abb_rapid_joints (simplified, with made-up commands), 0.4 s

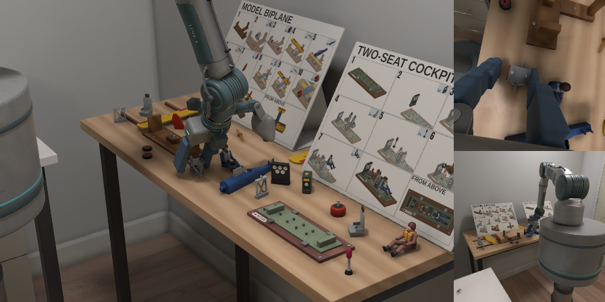R joints 40 67 96 52 40 25, 492 -223 25, 20 49 -85, 92 -38 -1, 50. Torso joints 337. Base. Camera -646 -1339 726, 68 62 -39, 66 -75 -4
MoveAbsJ [39.9,67.0,96.4,52.0,39.8,25.2], v10, fine, tool0;
g_MoveTo 50.0;
Set_torso [337.5];
Set_base [0.0,0.0,0.0];

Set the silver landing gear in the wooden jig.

MoveAbsJ [40.0,67.0,96.4,51.9,39.9,25.4], v10, fine, tool0;
g_MoveTo 33.0;
